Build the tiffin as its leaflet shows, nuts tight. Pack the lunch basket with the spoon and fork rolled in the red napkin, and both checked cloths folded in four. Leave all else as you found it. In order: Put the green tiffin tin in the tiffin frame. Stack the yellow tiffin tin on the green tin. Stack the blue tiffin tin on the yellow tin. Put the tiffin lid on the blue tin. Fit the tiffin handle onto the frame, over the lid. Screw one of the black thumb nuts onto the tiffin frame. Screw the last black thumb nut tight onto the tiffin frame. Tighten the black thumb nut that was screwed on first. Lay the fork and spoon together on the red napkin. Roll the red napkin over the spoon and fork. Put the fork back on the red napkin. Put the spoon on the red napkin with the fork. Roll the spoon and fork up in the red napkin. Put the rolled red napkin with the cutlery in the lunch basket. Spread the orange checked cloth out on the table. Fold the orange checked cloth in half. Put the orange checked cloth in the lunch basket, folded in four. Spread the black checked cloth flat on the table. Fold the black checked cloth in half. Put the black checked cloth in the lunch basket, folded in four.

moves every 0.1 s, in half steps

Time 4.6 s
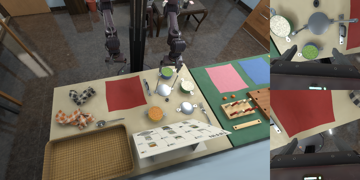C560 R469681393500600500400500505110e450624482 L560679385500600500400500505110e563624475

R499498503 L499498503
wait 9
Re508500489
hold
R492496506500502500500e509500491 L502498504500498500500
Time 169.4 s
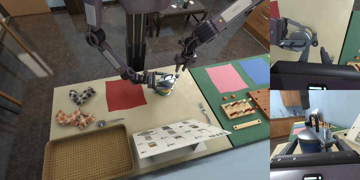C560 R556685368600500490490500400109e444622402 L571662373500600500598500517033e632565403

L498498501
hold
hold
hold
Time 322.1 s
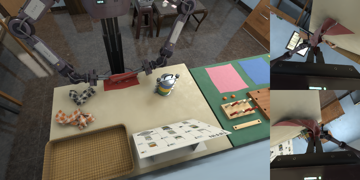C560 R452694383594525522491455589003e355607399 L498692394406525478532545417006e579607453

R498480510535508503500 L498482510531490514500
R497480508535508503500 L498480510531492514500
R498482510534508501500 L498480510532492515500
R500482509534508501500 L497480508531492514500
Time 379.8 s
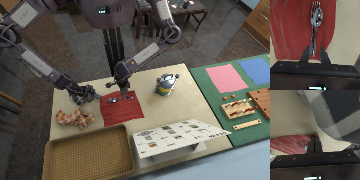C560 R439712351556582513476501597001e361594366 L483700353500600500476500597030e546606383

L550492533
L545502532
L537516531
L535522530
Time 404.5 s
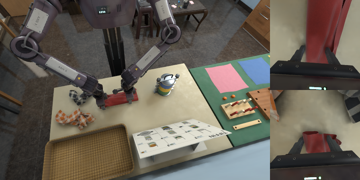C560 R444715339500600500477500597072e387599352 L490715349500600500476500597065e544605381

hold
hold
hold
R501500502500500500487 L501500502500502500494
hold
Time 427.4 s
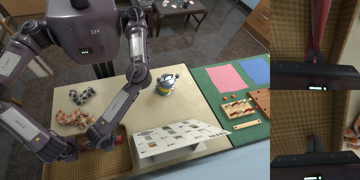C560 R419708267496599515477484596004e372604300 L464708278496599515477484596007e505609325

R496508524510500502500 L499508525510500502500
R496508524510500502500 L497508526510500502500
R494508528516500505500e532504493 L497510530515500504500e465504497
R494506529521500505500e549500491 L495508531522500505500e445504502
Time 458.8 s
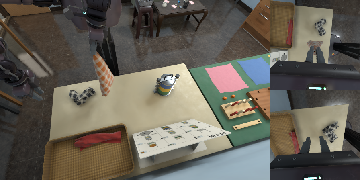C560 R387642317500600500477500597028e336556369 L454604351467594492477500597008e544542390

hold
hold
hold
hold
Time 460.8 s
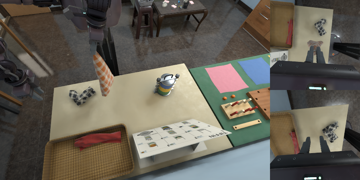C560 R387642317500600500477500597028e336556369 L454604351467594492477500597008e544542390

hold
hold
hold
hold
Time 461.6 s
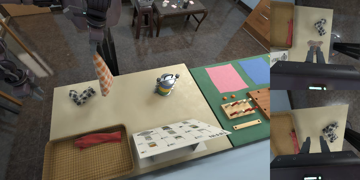C560 R387642317500600500477500597028e336556369 L454604351467594492477500597008e544542390

hold
hold
hold
hold
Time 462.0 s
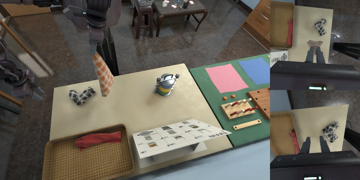C560 R387642317500600500477500597028e336556369 L454604351467594492477500597008e544542390

hold
hold
hold
hold
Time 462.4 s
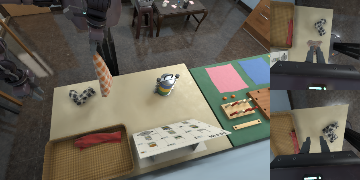C560 R387642317500600500477500597028e336556369 L454604351467594492477500597008e544542390

hold
hold
hold
hold
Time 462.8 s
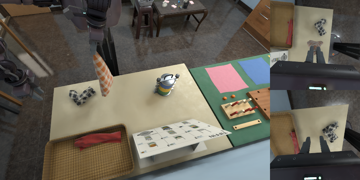C560 R387642317500600500477500597028e336556369 L454604351467594492477500597008e544542390

hold
hold
hold
hold
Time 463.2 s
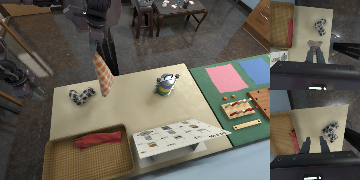C560 R387642317500600500477500597028e336556369 L454604351467594492477500597008e544542390

hold
hold
hold
hold
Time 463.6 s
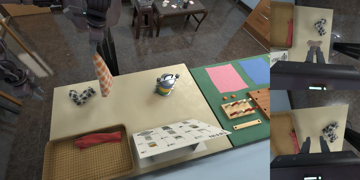C560 R387642317500600500477500597028e336556369 L454604351467594492477500597008e544542390

hold
hold
hold
hold
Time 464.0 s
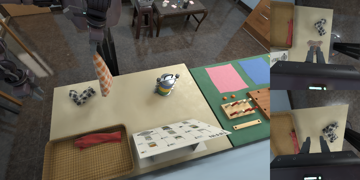C560 R387642317500600500477500597028e336556369 L454604351467594492477500597008e544542390

hold
hold
hold
hold
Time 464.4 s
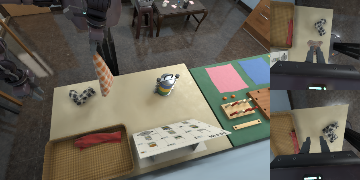C560 R387642317500600500477500597028e336556369 L454604351467594492477500597008e544542390

hold
hold
hold
hold
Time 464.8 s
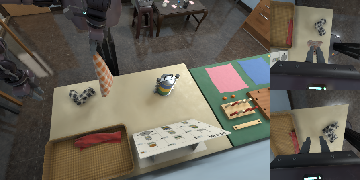C560 R387642317500600500477500597028e336556369 L454604351467594492477500597008e544542390

hold
hold
hold
hold
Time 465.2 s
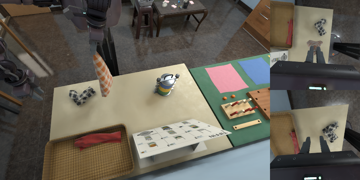C560 R387642317500600500477500597028e336556369 L454604351467594492477500597008e544542390

hold
hold
hold
hold
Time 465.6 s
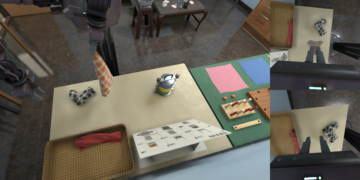C560 R387642317500600500477500597028e336556369 L454604351467594492477500597008e544542390

hold
hold
hold
R514504511502500490522 L505498502498494501500
R527510518504500480500 L506498499499488503500
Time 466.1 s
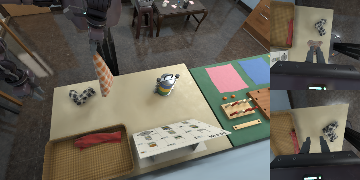C560 R388642318503600501477500597028e336557369 L454604351467594491475500597008e544542390

R530512521505500478500 L506500499499486503500
R530514521505500479500 L508500498499486503500
R529514519505500479500 L513498496499482503500
R531512518505500478500 L517498494497476504500
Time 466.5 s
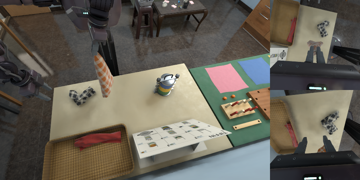C560 R394646322519598505477500597050e332561372 L456604350467593487464500593008e547543391

R532510520505500478500 L520500495497474504500
R530510521505500478500 L520500495496474502500
R529512519505500478500 L520498495496476502500
R528512520506500477500 L520498495496476502500
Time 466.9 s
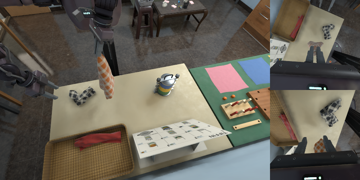C560 R401649325536593508477500597050e329565375 L460604348468592478446502584008e550545393

R529510519506500477500 L520500495499474503500e507496510
R529510519505500478500 L520498495499474503500e507488514
R530510521505500478500 L520498495496476502500e506482517
R529510519505500478500 L520498495496476502500e504488512
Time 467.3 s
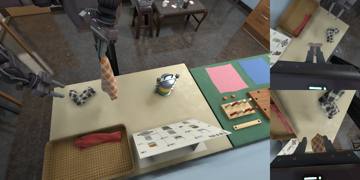C560 R407651329551585512477500597050e327568378 L464604346472591471431502572008e551542396

R528510520505500479500 L520498495496474502500e503496505
R529510519505500479500 L522500496496474502500e504500504
R529510517505500478500 L522500494496476502500e504498504
R527510518505500478500 L522498494497476504500e500490509
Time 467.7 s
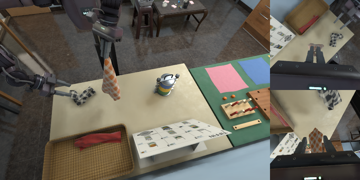C560 R414654333565575516477500597050e326571379 L468604344477590463418502557008e552541398

R528510520505500478500 L521498497497474504500e495480513
R528508520505500478500 L521498497496474502500e495484509
R528508520505500478500 L520498495496476502500
R529508517505500478500 L520500495498476501500
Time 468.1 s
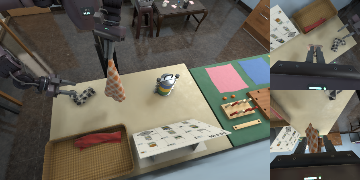C560 R419656337576562519477500597050e326573379 L472604342483589457408501540008e552538400

R529510517505500478500 L522500496498474501500
R527510518505500478500 L522498496497474504500e496486506
R528508520505502479500 L521498497497476504500e493476512
R528506520505502479500 L519498497496476502500e492482506
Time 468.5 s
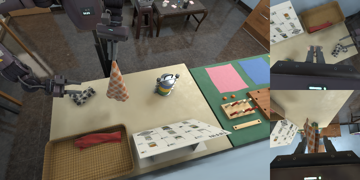C560 R426659340586547521477500597050e327577377 L477604340490588454402500521008e551535401

R527508518505500478500 L515498499496482502500e493492499
R527508518505500478500 L511498499498488501500
R527508518505500478500 L508500498500490500500
R525508519505500478500 L508500498499490498500e488488499
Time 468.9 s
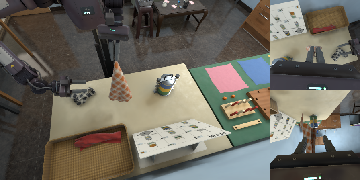C560 R431661344592531522477500597050e330581374 L479604340495587451400500510008e550534401

R525508519505500478500 L507498501497490499500e487482504
R524506517505500479500 L505496502498490501500
R515504513 L505498502498494501495e494492501
L504500503
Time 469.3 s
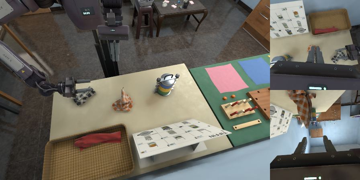C560 R436663347596518523476500597050e333588372 L480604339499587450400500503004e548530402

hold
R501498502
hold
hold
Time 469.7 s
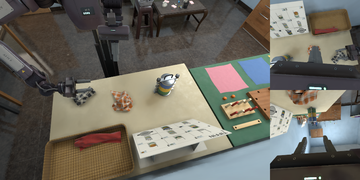C560 R436663346596518523476500597050e333588372 L480604339498587450400500503000e548530402

hold
hold
R511506508502504513500 L505508506498512501540
R519514511503506525500 L509520509495522503500
R522516514504506531500 L514524511495526503500
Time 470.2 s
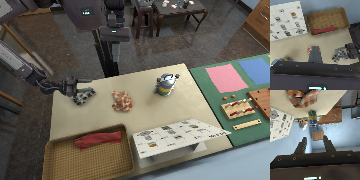C560 R437664347594526521479496598050e332586372 L480606340494586449401499511003e552533404

R520516514504506531500 L512522512495528503500
R518518514504508531500 L510520511495528503500
R517518512504508531500 L508522512495526503500
R517516512503506530500 L507522510495526503500
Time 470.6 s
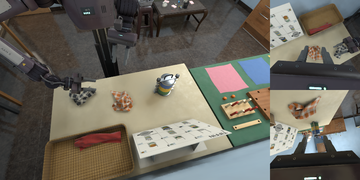C560 R442668350586547517486488598050e333583370 L483611342481583448405499532040e561542410

R515516513502506530500 L507522510495528503500
R516516514503506532500 L510522511495528503500e528534535
R518514514504506531500 L511522513495526503500
R517514512503508530500 L510522511495526503500
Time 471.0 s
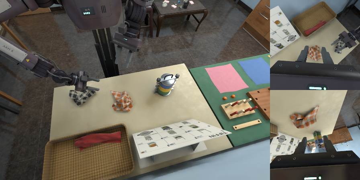C560 R445672352574566515494484598050e337582366 L485617343469581450414499551040e568550418

R515516513503508530500 L510522511496528502500
R513514513504506531500 L508522512496528502500
R513514513504508531500e551488455 L508522512495526503500
R515524513503512528500 L509522513495526503500
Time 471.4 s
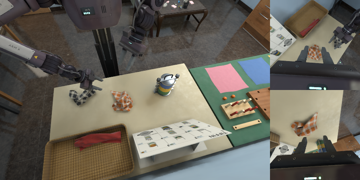C560 R448676355557581513505480598050e345580357 L487622345458579455427499568040e572557425

R518532514500516527500 L509522513496526504500
R518536514500518527500 L508526521493526508500
R518536514500520527500 L507532532492524511500
R516534514500520527500 L508536539491522513500e509532549
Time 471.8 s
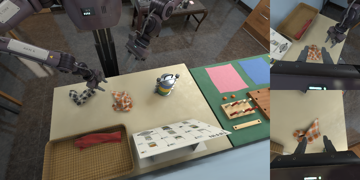C560 R453684357541591507522483596050e359583349 L489628350445574461441499581040e575565434

R516534514500518527500 L509536540490522516500e504530549
R516536514500518527500 L510538542491522518500
R515534513498520528500 L510538542493522517500
R515532513497520526500 L508538543493522517500
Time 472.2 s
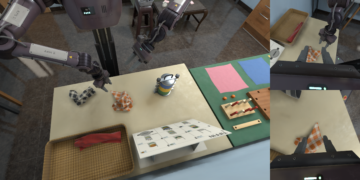C560 R456692360521598502539489592050e378587344 L491637358430563467456498590040e576571445

R515532513499518525500 L508536543491522518500
R514534515500518527500 L508538543490522516500
R513530513499518525500 L508534539492520515500
R507516510501512515500 L505520524495512509500
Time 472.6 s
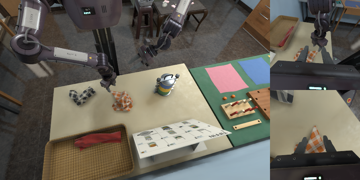C560 R460699363502600500552499585050e397593344 L494645367418551475471500596040e576574450

R500504504500504504500
L495498503
L494498501500500500500
hold
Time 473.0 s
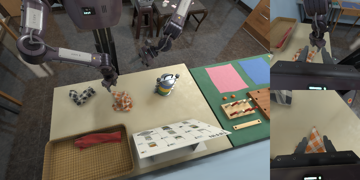C560 R460700363500600500554500584050e399594345 L494646368417550477473500596040e576575450

hold
hold
hold
L494498501
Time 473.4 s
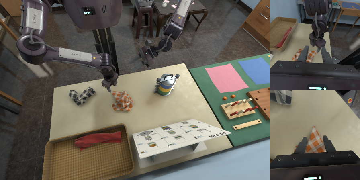C560 R461700363500600500554500584050e399594345 L494646368416550477473500596040e576575450

R494500501 L491496500
hold
hold
hold
